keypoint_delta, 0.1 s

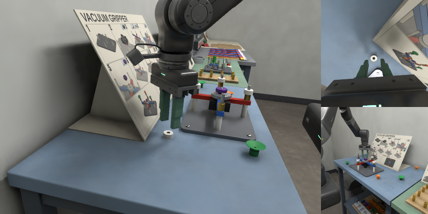R 33 212 472, 0 100 1, -52 -1 85, 35. Camera 257, 2 36 93, 100 -5 0

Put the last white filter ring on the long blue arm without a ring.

R499508497498500499499500499
